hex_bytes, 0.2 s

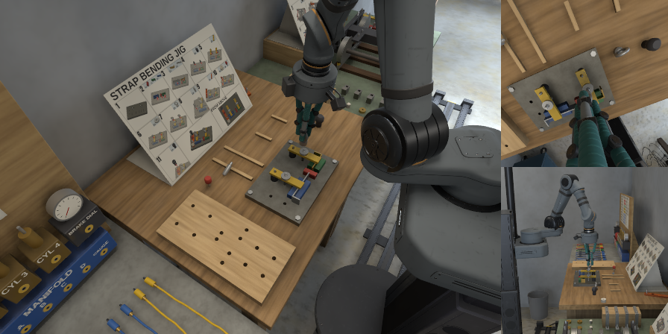R 131 610 616, -3 100 -1, 25 2 97, 13. Base. Camera 741, -1 77 63, 100 2 0

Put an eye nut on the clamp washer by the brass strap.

7BA81E87680A80C7F2F26800800800
